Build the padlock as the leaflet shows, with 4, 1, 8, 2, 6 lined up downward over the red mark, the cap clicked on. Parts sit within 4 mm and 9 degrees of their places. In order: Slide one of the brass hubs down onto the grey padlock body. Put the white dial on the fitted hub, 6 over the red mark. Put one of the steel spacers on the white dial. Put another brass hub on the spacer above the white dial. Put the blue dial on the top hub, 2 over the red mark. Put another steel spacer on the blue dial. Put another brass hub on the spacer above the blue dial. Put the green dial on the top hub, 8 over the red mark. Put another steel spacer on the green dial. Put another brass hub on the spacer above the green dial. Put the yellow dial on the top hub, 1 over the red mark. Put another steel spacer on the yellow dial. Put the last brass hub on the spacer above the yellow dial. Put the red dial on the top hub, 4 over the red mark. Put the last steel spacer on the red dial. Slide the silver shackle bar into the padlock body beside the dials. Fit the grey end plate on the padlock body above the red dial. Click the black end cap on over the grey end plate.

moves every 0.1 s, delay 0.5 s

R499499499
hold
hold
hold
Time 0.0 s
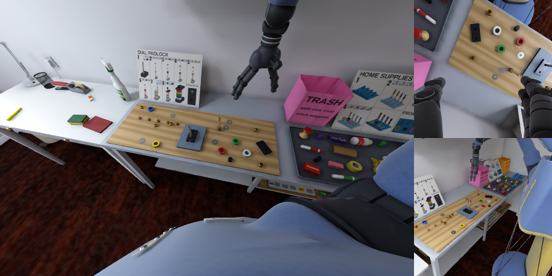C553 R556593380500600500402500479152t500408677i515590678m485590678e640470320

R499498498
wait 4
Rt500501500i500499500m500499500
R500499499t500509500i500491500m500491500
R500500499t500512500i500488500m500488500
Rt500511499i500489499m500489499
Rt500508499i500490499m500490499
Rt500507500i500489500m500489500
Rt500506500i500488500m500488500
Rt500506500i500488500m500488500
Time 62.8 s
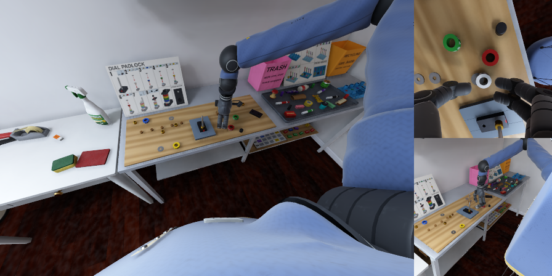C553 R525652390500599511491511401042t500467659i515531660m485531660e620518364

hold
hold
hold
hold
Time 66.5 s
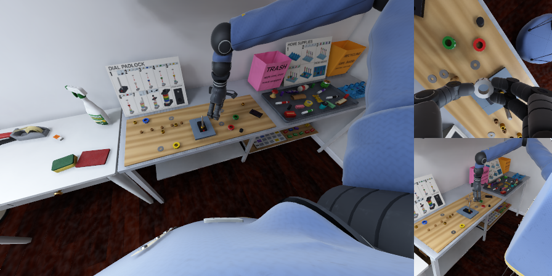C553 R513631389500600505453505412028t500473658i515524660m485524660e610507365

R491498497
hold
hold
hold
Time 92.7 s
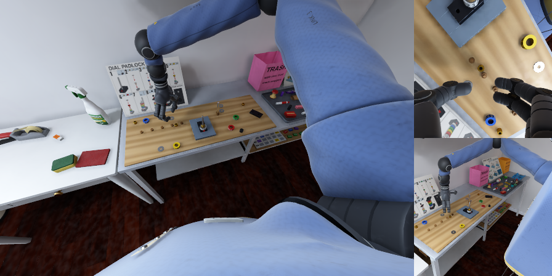C553 R444641393500600499460499408041t500467659i515531660m485531660e544515377

R456512508
R469511506
R481509504
R492505502
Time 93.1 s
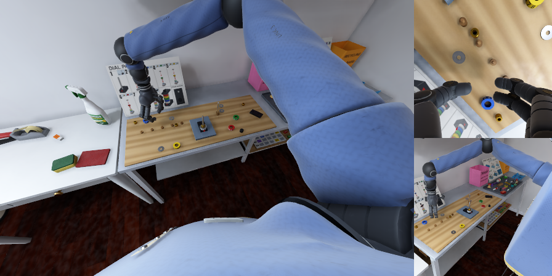C553 R422648398500600499460499408041t500467659i515531660m485531660e521523375

hold
hold
hold
R500499499500501500500
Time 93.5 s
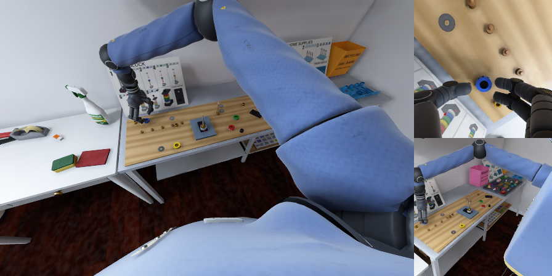C553 R408653401500600500460500408041t500467659i515531660m485531660e507529371

hold
R500499499500500500500
hold
hold
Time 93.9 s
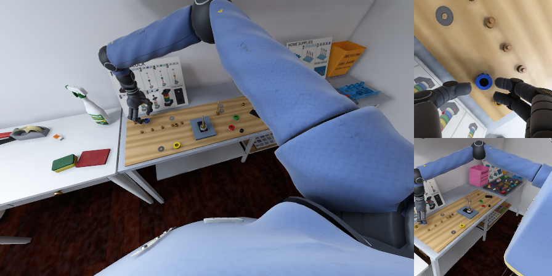C553 R407653401500600500460500408041t500467659i515531660m485531660e507529371

hold
R500505499
R500511499
R500514498
R500513499
R501510498
R500506498
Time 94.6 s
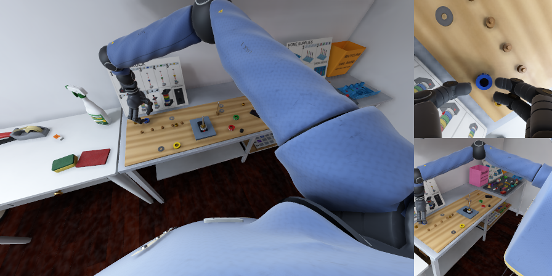C553 R408654401500600500459500409041t500467659i515531660m485531660e507530372

R500502499
hold
hold
Rt500506500i500495500m500495500
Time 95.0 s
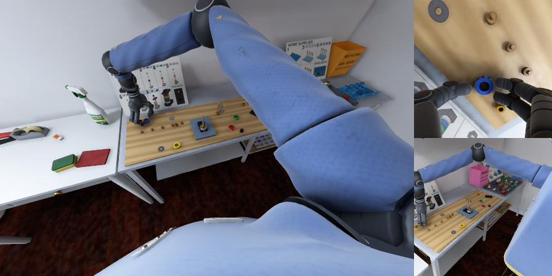C553 R408660401500600500459500409041t500467659i515531660m485531660e507534372

hold
Ri500495500m500495500
Rt500503500i500495500m500495500
Ri500495500m500495500
Rt500498500i500495500m500495500
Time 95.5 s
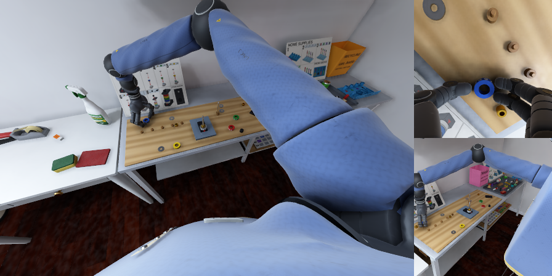C553 R408661401500600500459500409041t500467659i515531660m485531660e506534372

Rt500499499i500500499m500500499
Rt500502499i500499499m500499499
R500496500i500500499m500500499
R500490499t500504500i500498500m500498500
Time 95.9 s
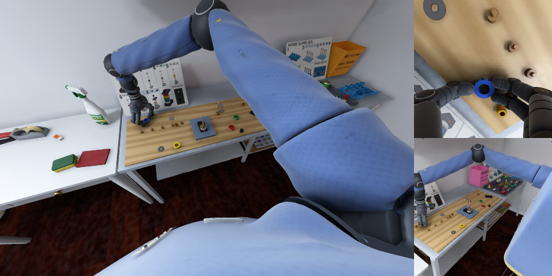C553 R408661401500600500459500409030t500472659i515525660m485525660e506534372

R507482497500494500500
R518475494500485500500t500503499m500497499e516474501
R530474492500475500500i500497499
R538477490500468500500t500503499
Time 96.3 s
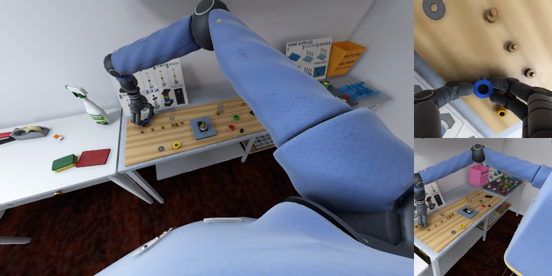C553 R408661401500600500459500409029t500472658i515524660m485524660e507534372

R541482490500466500500
R539484491500465500500
R537485491499465500500
R534485491499465500500e526471496
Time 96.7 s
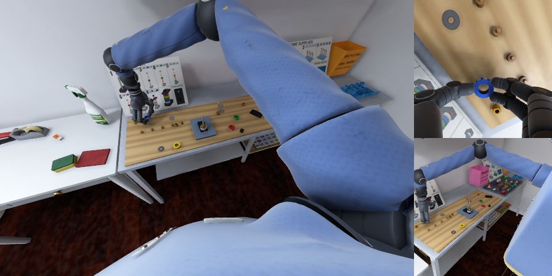C553 R415652399500600500478500402028t500473658i515524660m485524660e514523373

R533486491500465500500
R532486491500465499500
R532487492500465499500
R531486492499464500500
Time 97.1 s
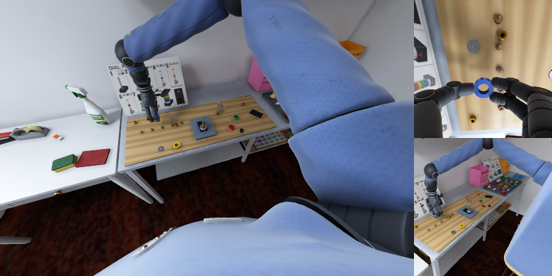C553 R431645396499600501529501404028t500473658i515524660m485524660e529511373

R532487492499465500500
R531487491500465500500e525484495
R531487492500465500500e529490497
R530487492500465500500e528489496
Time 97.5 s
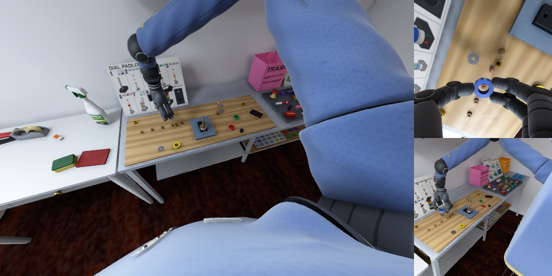C553 R445640393500600501572501431028t500473658i515524660m485524660e539498370

R531486492500465500500e530492497
R532486491500465499500e533495498
R533488491500465499500e533495496
R535489491500464500500e538500497
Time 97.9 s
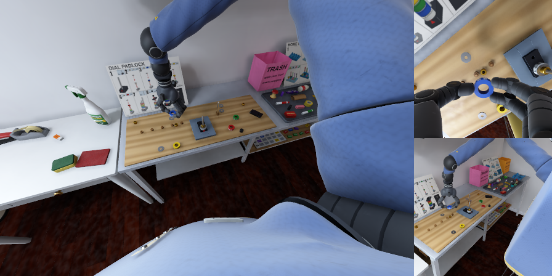C553 R459635389499600500597501476028t500473658i515524660m485524660e551490368

R537491490500464500500e539500496
R540493490500465499500e542504497
R541494490500467499500e544507497
R542496490500469500500
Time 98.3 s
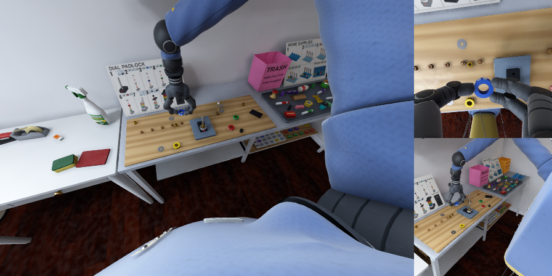C553 R472630386500600500596500527028t500473658i515524660m485524660e565486366

R536498491500475499500e535503493
R526499492499484499500e529512498
R514499495499492499500e520516503
hold
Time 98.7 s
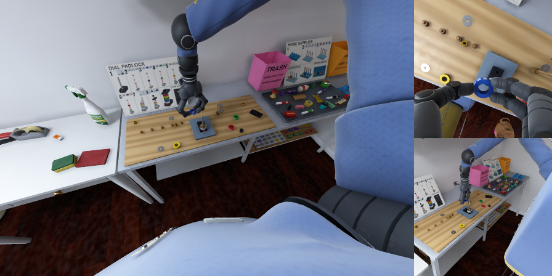C553 R489627383499600500571500570028t500473658i515524660m485523660e583487364

hold
hold
hold
hold
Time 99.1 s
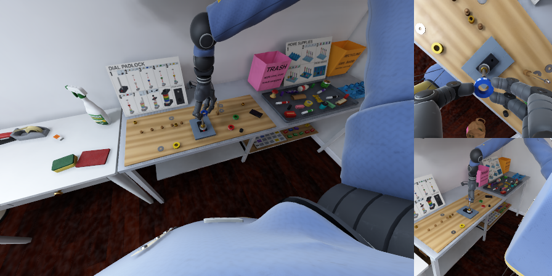C553 R501627380500600500550501587028t500473658i515524660m485523660e596490362

R500499499
hold
hold
hold
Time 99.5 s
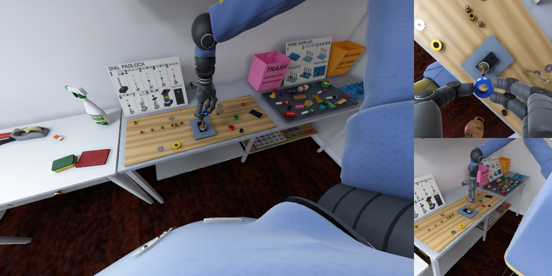C553 R501627380500600499550500587028t500473658i515524660m485523660e596490362

hold
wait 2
R493505502
R487512504
R487523504
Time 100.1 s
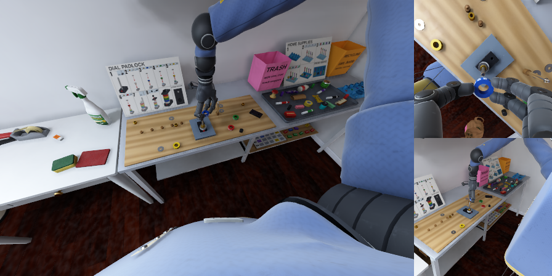C553 R501627380500600499550500587028t500473658i515524660m485523660e596490362

R492531501
R497535500501501500500
R499533499e494522511
R499526498e496516508
R499517498
R499509498
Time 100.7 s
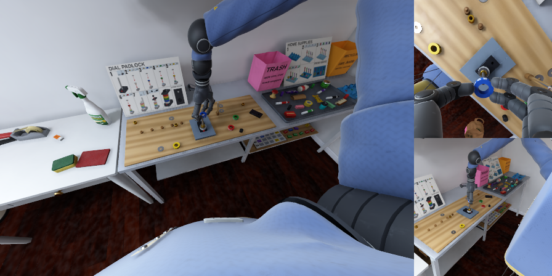C553 R497634382501600499550500587028t500473658i515524660m485523660e590496367

R500506499
R500503499
hold
hold
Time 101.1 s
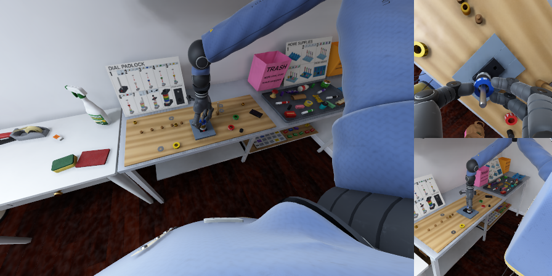C553 R497647382501600500551500586028t500473658i515524660m485523660e587503370

hold
R499502499
R499504499500501500500t500502499m500498499
R499503499t500501500i500499500m500499500
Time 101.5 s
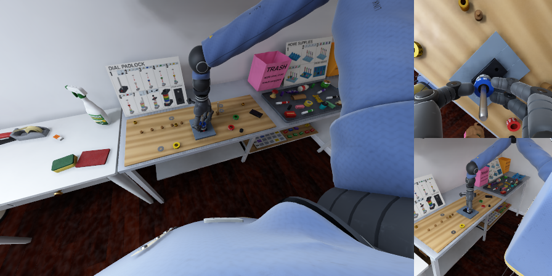C553 R497650382500600500551500586028t500473658i515524660m485523660e587504371

Rt500499500i500501500m500501500
Rt500498500i500502500m500502500
Rt500496500i500504500m500504500
Rt500496500i500504500m500504500
Rt500498500i500504500m500504500
